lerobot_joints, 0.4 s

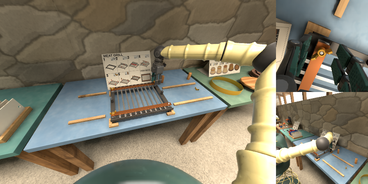R joints 117 37 63 96 -69 -79 -56, 781 -151 89, 0 0 -100, -95 -32 0, 50. Torso joints 465. Base. Head 0 41. Camera 135 -1 522, 76 0 -65, 0 -100 0
{"j1.pos": 117.4, "j2.pos": 36.5, "j3.pos": 63.4, "j4.pos": 96.1, "j5.pos": -68.8, "j6.pos": -79.1, "j7.pos": -56.4, "grip.pos": 45, "t1.pos": 464.7, "forward.pos": 0.0, "left.pos": 0.0, "turn_left.pos": 0.0, "pan.pos": -0.1, "tilt.pos": 40.5}

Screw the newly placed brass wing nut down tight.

{"j1.pos": 114.1, "j2.pos": 37.8, "j3.pos": 68.2, "j4.pos": 96.2, "j5.pos": -71.8, "j6.pos": -81.9, "j7.pos": -103.1, "grip.pos": 45, "t1.pos": 464.7, "forward.pos": 0.0, "left.pos": 0.0, "turn_left.pos": 0.0, "pan.pos": -0.2, "tilt.pos": 40.5}
